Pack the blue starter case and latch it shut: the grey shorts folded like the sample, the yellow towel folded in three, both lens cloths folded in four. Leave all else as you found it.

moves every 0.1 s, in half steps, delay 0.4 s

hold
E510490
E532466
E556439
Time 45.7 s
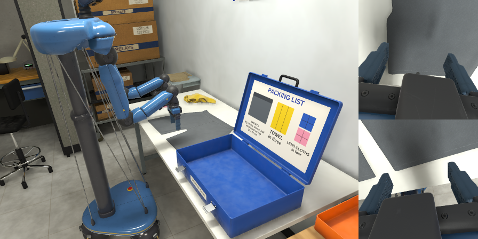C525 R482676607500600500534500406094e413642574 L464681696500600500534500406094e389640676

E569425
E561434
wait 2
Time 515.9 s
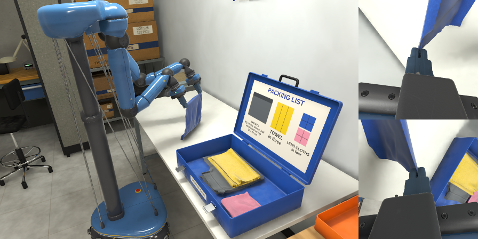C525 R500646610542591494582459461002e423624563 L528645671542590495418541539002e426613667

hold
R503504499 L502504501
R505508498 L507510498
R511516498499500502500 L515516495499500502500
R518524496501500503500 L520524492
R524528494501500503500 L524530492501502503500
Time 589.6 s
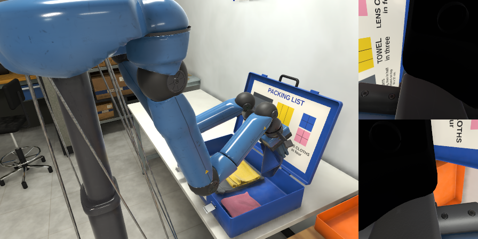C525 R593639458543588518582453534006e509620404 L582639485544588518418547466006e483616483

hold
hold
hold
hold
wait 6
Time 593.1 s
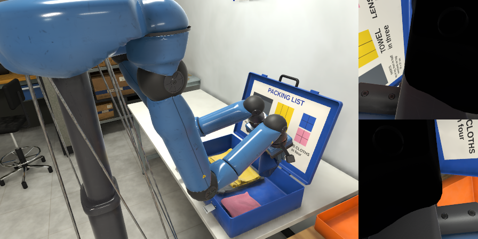C525 R591647461529586542588459523006e507621400 L580638487529586542412541477006e489613478

R490518515519498512500 L493496506521498513500
R489518517520498510500 L491498505519498512500
R488516519522498511500 L493496506520498510500
R486514518519498512500 L493496506520500510500
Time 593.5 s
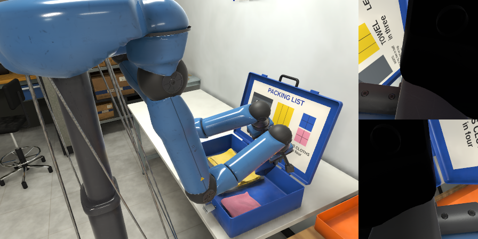C525 R589650464521581554591463519006e506621398 L579637488522581554409537481006e491611476

R489510517516500509500 L494498504516500509500
R491508512511500504500 L497498503510498506500
R495504507507500503500 L497498503507498505500
hold
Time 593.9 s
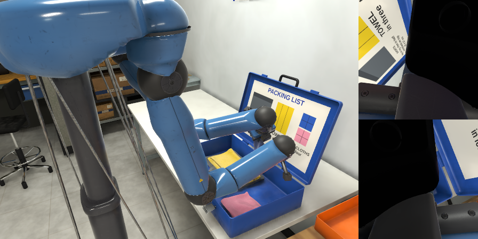C525 R586655468513573568594470515006e506622397 L577637489513572568406530486006e494609473

R500500500
hold
hold
hold
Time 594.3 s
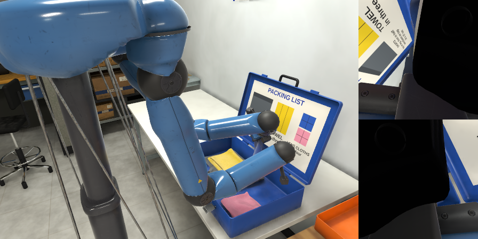C525 R585656470511569572595472513006e505622396 L576637490510569572405528486006e495608472

hold
hold
L497500501
hold
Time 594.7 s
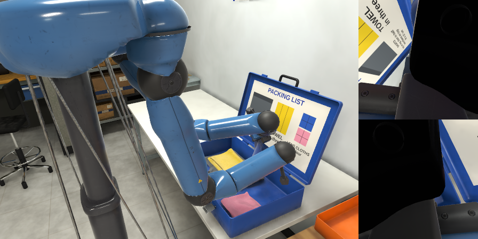C525 R585656470511569572595472513006e505622396 L576637490510569572405528486006e495608472

hold
hold
hold
hold
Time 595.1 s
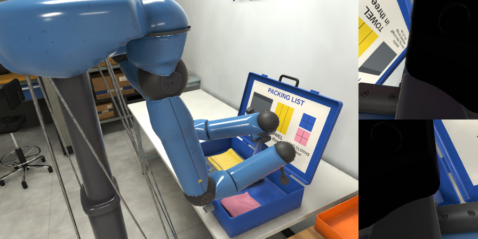C525 R585656470511569572595472513006e505622396 L576637490510569572405528486006e495608472

hold
hold
hold
hold
